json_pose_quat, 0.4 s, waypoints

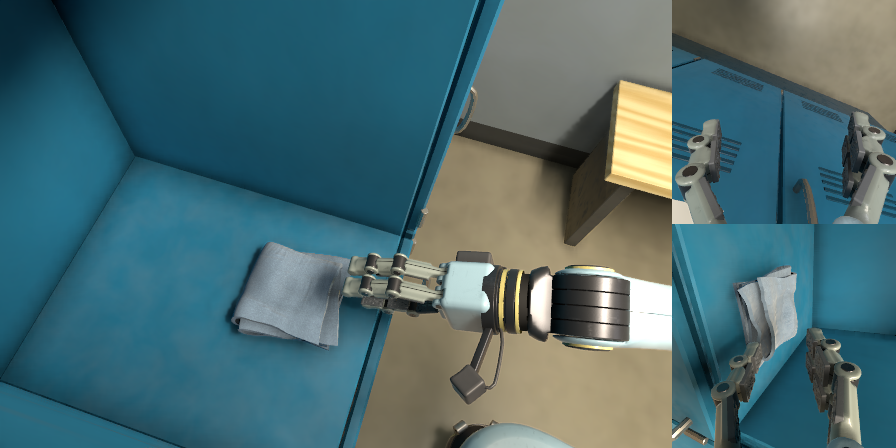R 484 -313 1076, 88 -25 -41, 38 -15 91, 44. L 501 241 879, 0 0 -100, 0 100 0, 104. Camera 540 -108 1636, -5 -46 -89, -100 4 3
{"right": {"position": [0.484, -0.313, 1.076], "rotation": [0.429, 0.681, 0.489, 0.337], "gripper": 0.044}, "left": {"position": [0.501, 0.241, 0.879], "rotation": [0.000, 0.000, -1.000, 0.000], "gripper": 0.104}}

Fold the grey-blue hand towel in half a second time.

{"right": {"position": [0.488, -0.313, 1.073], "rotation": [0.419, 0.681, 0.501, 0.331], "gripper": 0.020}}
